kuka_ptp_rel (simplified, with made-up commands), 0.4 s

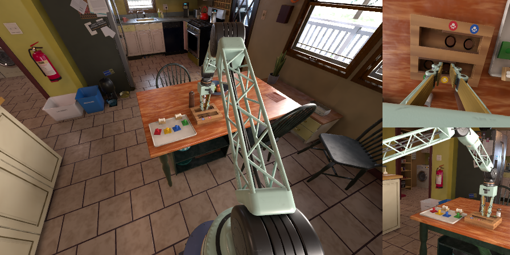R joints 18 64 69 0 47 -15, 957 -308 54, 0 0 -100, 5 100 0, 25. Torso joints 157. Camera 55 180 838, 65 -26 -71, -37 -93 0

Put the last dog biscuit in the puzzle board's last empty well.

GRIP(29.9)
